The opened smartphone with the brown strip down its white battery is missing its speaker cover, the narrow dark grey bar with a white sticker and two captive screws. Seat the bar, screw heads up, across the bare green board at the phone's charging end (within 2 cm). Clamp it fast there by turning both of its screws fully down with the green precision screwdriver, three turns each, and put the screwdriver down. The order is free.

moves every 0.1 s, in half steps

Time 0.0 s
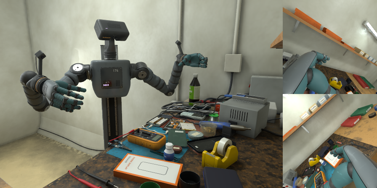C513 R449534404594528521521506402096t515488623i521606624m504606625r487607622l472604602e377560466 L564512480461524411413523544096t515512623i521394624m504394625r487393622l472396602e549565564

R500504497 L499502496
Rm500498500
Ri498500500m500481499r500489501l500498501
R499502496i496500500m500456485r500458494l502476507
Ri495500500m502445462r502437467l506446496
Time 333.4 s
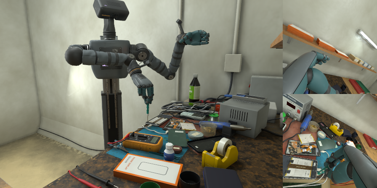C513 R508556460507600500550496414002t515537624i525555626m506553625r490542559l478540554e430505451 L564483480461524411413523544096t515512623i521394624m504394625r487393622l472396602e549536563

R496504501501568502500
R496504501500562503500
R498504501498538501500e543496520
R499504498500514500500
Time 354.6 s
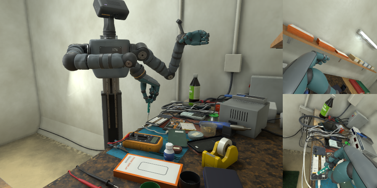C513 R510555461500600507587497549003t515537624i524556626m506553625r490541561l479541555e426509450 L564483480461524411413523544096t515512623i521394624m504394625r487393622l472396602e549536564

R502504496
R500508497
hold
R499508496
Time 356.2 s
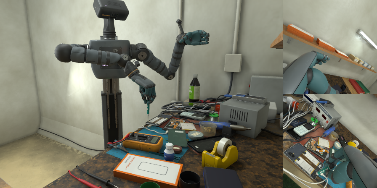C513 R509556460505600503588497453002t514537624i524555626m506553625r490542560l478541554e420500448 L564483480461524411413523544096t515512623i521394624m504394625r487393622l472396602e549536563

R498502497500566500500
R496504498500566500500
R496502498500566500500
R494502499502566499500e559528521
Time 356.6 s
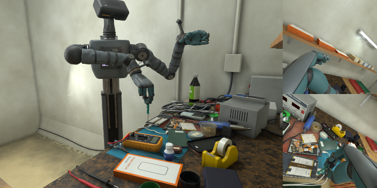C513 R508556460506600500555496417002t515537624i525555626m506553625r490542559l478541554e428502450 L564483480461524411413523544096t515512623i521394624m504394625r487393622l472396602e549536563

R494502499502566499500
R494504499500566500500
R497504500498562501500
R498502501501538502500t500505499
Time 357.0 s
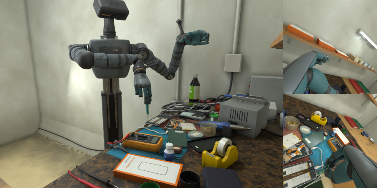C513 R507556461506600497512496401002t515537624i525555626m506553625r490542559l478541554e440508455 L564483480461524411413523544096t515512623i521394624m504394625r487393622l472396602e549536564

R499502498501514502500t500504499
R498504497500502500500r500500501
Ri499496499l500500501
hold
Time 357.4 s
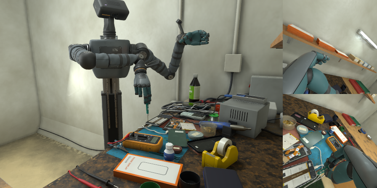C513 R507556461506600497510496401003t515537624i525555626m506553625r490542560l478541554e441508456 L564483480461524411413523544096t515512623i521394624m504394625r487393622l472396602e549536564

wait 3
R499504498
hold
hold
R499496498
R500488497500494500500
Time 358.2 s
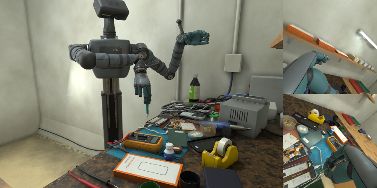C513 R507555461506600497510496401003t515537624i525555626m506553625r490542560l478541555e441508456 L564483480461524411413523544096t515512623i521394624m504394625r487393622l472396602e549536564

R501490494500464500500
R501498492500430500500
R501502492502414499500
R504502495502412499500e432486477
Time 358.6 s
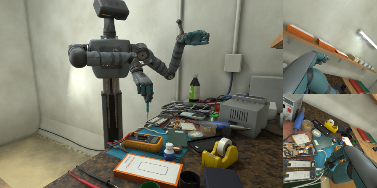C513 R508554460506600500551497414003t515537624i525555626m506553625r490542560l478541555e430506451 L564483480461524411413523544096t515512623i521394624m504394625r487393622l472396602e549536564

R505502496500412500500t500506498
R506502498500414500500
R504502499501418502500r500500499l501500499
R504502499500420500500i498495498e479478496
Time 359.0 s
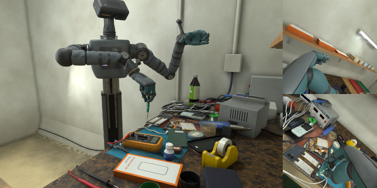C513 R509554460504600504592498462002t515537624i525555626m506553625r490542560l478541555e419504448 L564483480461524411413523544096t515512623i521394624m504394625r487393622l472396602e549536564

R505502496502424499500
R505502496502428499500
R504504499500428500500
R503502500499426498500
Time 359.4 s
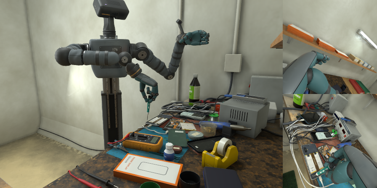C513 R510554460501600506599498516003t514537624i524555626m506553625r490541559l479541554e420504448 L564483480461524411413523544096t515512623i521394624m504394625r487393622l472396602e548536564

R501504502500428497500
R501504502500452497500
hold
R499502498500496500500t501505499i499496499
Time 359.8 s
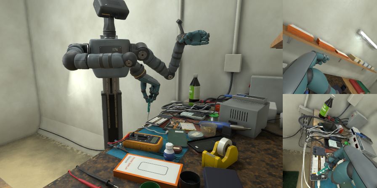C513 R510554461500600507587496549003t514537624i524555626m506553625r490541559l479541554e426509450 L564483480461524411413523544096t515512623i521394624m504394625r487393622l472396602e548536564

hold
R499502496r500500501l500500501
hold
hold
hold
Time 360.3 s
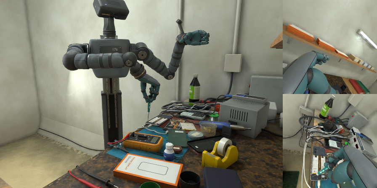C513 R510554461500600507587496549003t515537624i524555626m506553625r490541560l478541555e426509450 L564483480461524411413523544096t515512623i521394624m504394625r487393622l472396602e548536564

R500502493
hold
hold
hold
R498506501
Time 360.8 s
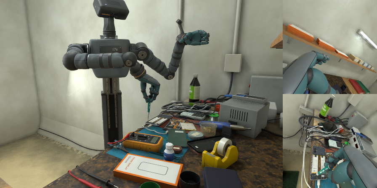C513 R510554461500600507587496549003t515537624i524555626m506553625r490541560l478541555e426509450 L564483480461524411413523544096t515512623i521394624m504394625r487393622l472396602e548536564

R497508502
R497506500
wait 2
R500502497
hold
R502502499
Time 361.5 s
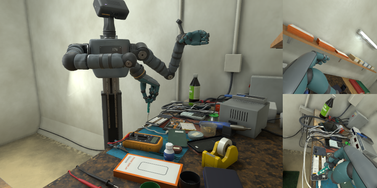C513 R510555462500600507587497549003t515537624i524555626m506553625r490541560l478541555e426509450 L564483480461524411413523544096t515512623i521394624m504394625r487393622l472396602e548536564

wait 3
R499502496
hold
R498504494
R499508496
